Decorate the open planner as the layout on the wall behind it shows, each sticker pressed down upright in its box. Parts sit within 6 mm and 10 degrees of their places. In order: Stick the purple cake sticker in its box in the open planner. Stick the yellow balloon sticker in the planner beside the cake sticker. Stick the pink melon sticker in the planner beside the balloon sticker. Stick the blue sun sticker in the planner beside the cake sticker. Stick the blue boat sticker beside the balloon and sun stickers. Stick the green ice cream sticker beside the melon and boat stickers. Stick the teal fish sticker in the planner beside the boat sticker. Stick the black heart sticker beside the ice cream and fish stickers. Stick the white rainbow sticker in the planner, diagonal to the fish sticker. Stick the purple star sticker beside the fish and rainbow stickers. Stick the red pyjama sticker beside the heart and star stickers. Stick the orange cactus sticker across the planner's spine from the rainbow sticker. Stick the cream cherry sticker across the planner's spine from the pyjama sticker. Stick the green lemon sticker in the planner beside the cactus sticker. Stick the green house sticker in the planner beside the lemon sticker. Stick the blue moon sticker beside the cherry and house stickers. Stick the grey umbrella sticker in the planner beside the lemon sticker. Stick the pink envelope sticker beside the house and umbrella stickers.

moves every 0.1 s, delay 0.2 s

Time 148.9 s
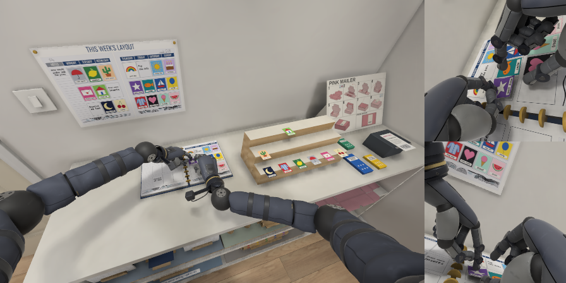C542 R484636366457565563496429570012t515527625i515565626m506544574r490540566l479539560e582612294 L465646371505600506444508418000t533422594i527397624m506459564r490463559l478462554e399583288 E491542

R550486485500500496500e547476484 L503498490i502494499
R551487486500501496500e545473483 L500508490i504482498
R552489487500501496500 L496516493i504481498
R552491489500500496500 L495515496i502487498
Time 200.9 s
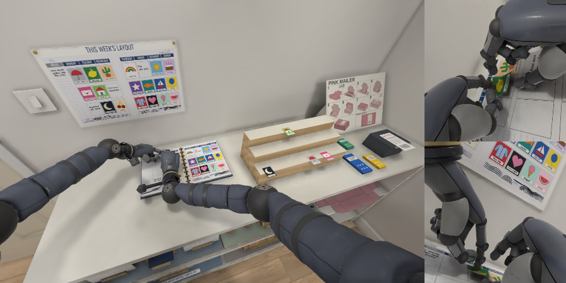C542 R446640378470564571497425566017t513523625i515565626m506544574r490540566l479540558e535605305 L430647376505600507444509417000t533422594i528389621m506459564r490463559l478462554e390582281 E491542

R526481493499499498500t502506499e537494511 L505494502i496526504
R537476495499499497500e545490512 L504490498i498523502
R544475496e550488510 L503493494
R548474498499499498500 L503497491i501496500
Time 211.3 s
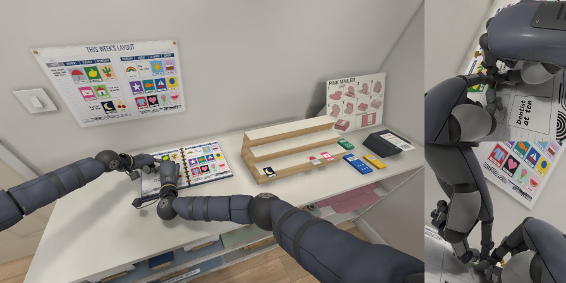C542 R450642366480564574497424565000t516542624i517552625m506545563r490543556l478542551e537609302 L434648361504600506444507417000t533422594i532380616m506459564r490463559l478462554e381580273 E491542

Li494515507
Rt502507498i501493498 Li494516507
Rt500502499i500498499 Li494517507
Rt500499500i500501500 Li494518507
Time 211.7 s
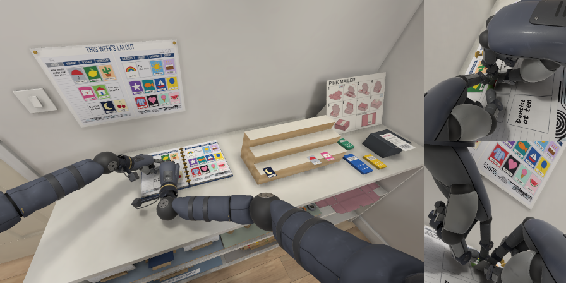C542 R450642366480564574497424565000t516542624i517552625m506545563r490543556l478542551e537609302 L434649361506600507445509417000t533422594i532381617m506459564r490463559l478462554e381580272 E491542

Rt500498500i500502500 Li493519507
Rt500497500i500504500 Li493520507
Rt500496500i499505500 Li493521508
Rt500491500i499509500m500499505r500498504l500499504 Li494522508
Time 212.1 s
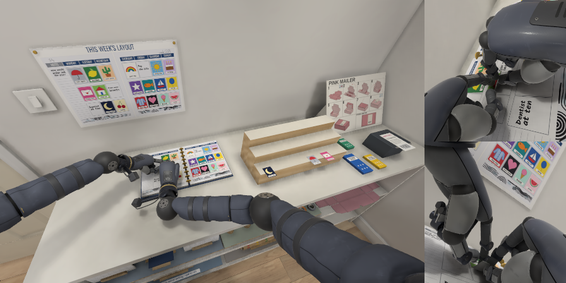C542 R450642366480564574497424565000t516540624i517553625m506545563r490543556l478542551e537609302 L434648361506600507444509417000t533422594i531382617m506459564r490463559l478462554e381580272 E491542

R499501501t499490500i498508500m500499504l500499503 Li494523508
Rt499491499m500499507r500498507l501498506 Li494521507
Rt499493500m500500504r500500504l500499503 Li494522507
Rt499493500m500501504r500500504l500500503 Li494522507
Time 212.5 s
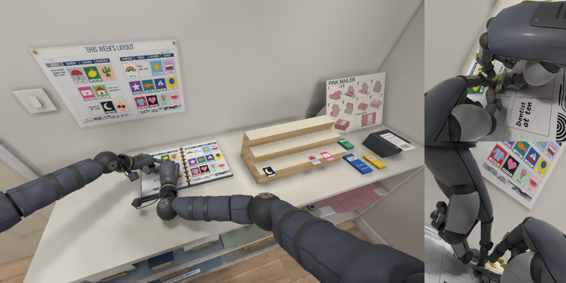C542 R450642366480564574497424565006t516532624i516562625m507544566r490542559l478541554e537609302 L435648361506600507444509417000t533422594i530384619m506459564r490463559l478462554e381580272 E491542

R499500499m500500502r500500502l500500502 Li494523507
R499499498t499494501m500500502r500500502l501499502 Li494524507
R500498497m500500502r500500502l501500501 Li494525507
R500498495t498496501l501500501 Li494526507
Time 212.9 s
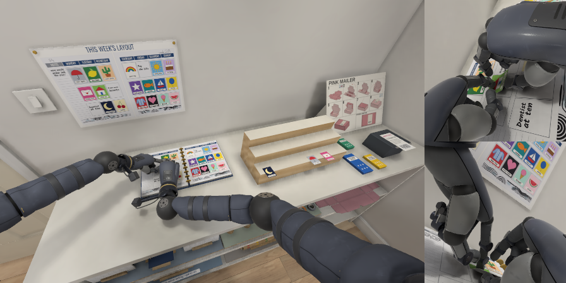C542 R450641367480564574497424565010t516529623i515564625m507544571r490541564l478540558e537609302 L435648361506600507444509417000t533422594i530385619m506459564r490463559l478462554e381580272 E491542

R501498491t498497501m500500502r500499501l500500501
R502497487t498498501 Li493527507
R503496490t500503500
R504495491t501505500e507499502 L494512498i494528506
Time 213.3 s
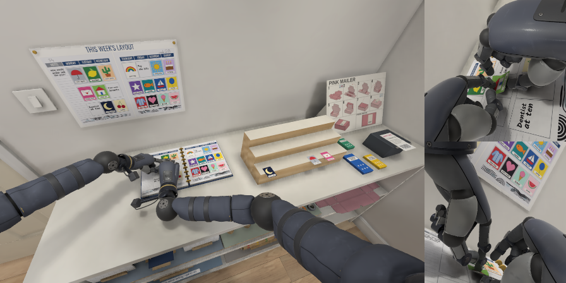C542 R450640364480564574497424565014t514525624i515564625m507544573r490541566l479539559e538609302 L435648361506600508444510417000t533422594i529386620m506459564r490463559l478462554e381580272 E491542

R511493489e516499504 L499505501
R521491488499499499500e528500505 L503496503i495528506
R535492488498498498500e542499506 L504491501
R546491489498497498500e552496505 L504489497i498517502
